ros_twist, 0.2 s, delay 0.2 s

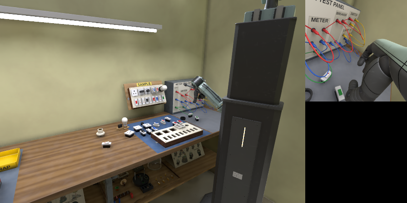R 215 438 188, 24 21 -95, 97 0 24, 27, tips 22 24 129, 22 88 130, 8 52 90, -13 48 79. Base. Camera -1075 -130 551, 75 61 -26, 63 -77 0

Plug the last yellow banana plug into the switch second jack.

finished: true
